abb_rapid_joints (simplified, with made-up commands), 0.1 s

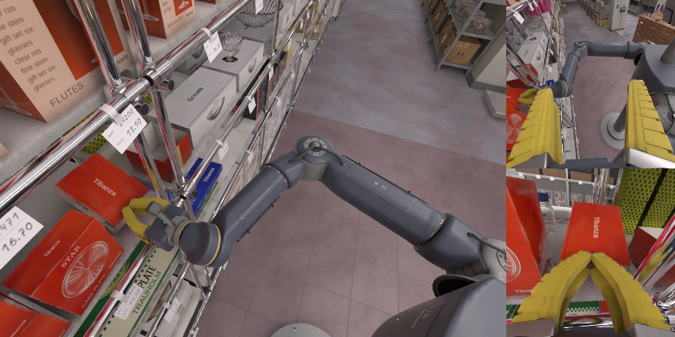R joints 93 -2 -96 93 37 -88 -61, 704 233 70, 93 34 -16, 34 -94 0, 0. L joints 80 50 10 121 -89 124 -20, 289 294 334, 22 -89 -40, -97 -25 3, 110. Camera 281 255 635, 43 -47 -77, -69 -72 5
T_ROB_R: MoveAbsJ [93.4,-1.9,-95.7,93.2,36.9,-88.0,-60.5], v10, fine, tool0;
T_ROB_R: g_MoveTo 0.0;
T_ROB_L: MoveAbsJ [79.8,50.2,10.5,120.8,-89.3,123.8,-20.0], v10, fine, tool0;
T_ROB_L: g_MoveTo 110.1;

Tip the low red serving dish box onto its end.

T_ROB_R: MoveAbsJ [92.9,-2.0,-95.8,93.4,41.5,-88.2,-62.0], v150, fine, tool0;
